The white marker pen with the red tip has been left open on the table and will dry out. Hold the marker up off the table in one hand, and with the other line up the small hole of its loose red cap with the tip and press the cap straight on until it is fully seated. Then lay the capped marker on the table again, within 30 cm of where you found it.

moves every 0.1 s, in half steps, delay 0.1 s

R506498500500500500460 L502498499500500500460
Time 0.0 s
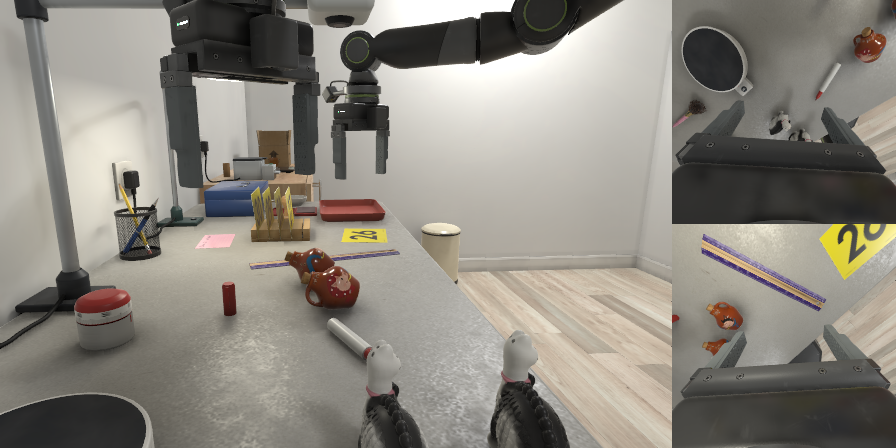C513 R513520455500600500568500574110e583456434 L482508346500600500568500574110e526471289

R506498498499498503460 L500502506500500500460
R504498499499494503460 L495508516503502501460
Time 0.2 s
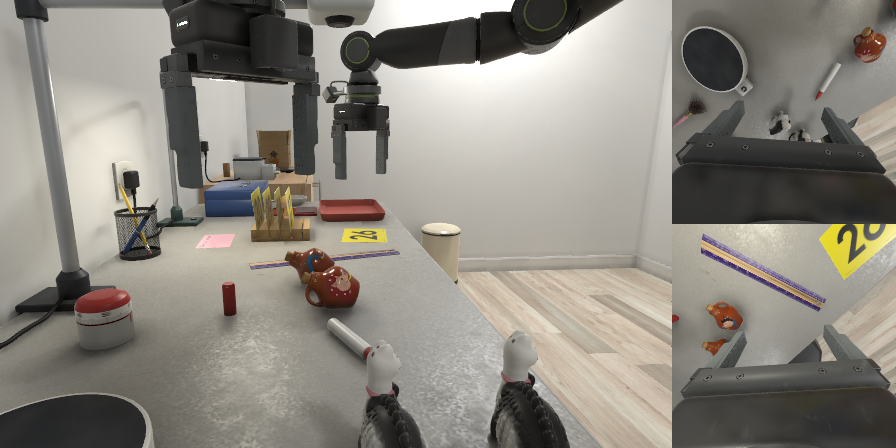C513 R513520454499600499567501574110e583456434 L482509347500600500568500573110e526472290

R502500499497488505500 L485518532503504503500
R497498499495480510500 L475530548506504505500
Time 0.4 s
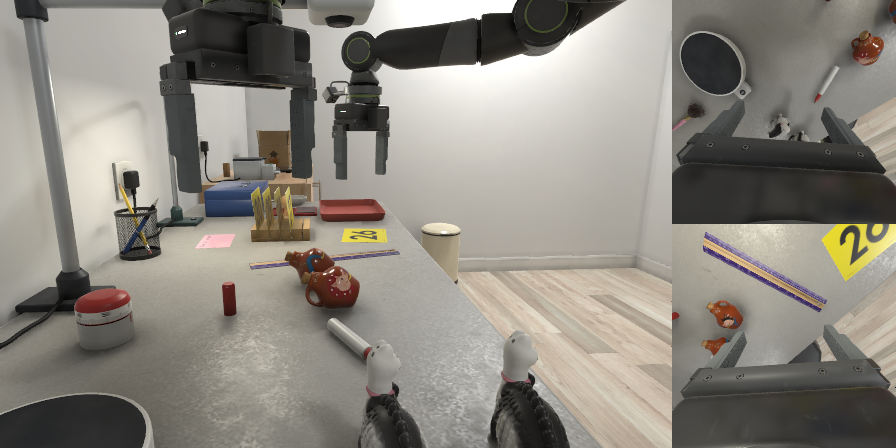C513 R512520455498600499564502577103e584457434 L480511350499600502569499573095e526474294

R497500499493476513460 L470540564506506506460
R496498499494472514460 L467546575506508506465
